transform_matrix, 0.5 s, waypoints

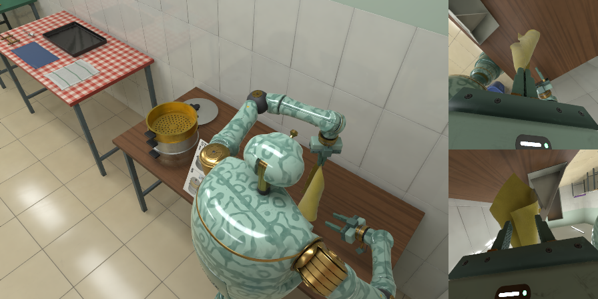R 421 -39 203, -13 93 -34, -99 -13 0, 47. L 433 94 439, -1 -1 -100, 78 -63 0, 2. Base. Camera -405 -419 1462, 41 56 -72, 80 -59 -1
right matrix: 0.045 -0.991 -0.127 0.421 -0.342 -0.135 0.930 -0.039 -0.939 0.002 -0.344 0.203; gripper: 0.047
left matrix: 0.628 0.778 -0.006 0.433 0.778 -0.629 -0.008 0.094 -0.010 0.000 -1.000 0.439; gripper: 0.002
base: 0.000 0.000 0.000

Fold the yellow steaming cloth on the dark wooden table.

right matrix: 0.045 -0.991 -0.128 0.401 -0.339 -0.136 0.931 -0.015 -0.940 0.002 -0.342 0.217; gripper: 0.050
left matrix: 0.924 0.382 -0.008 0.432 0.382 -0.924 -0.011 0.095 -0.012 0.007 -1.000 0.439; gripper: 0.004
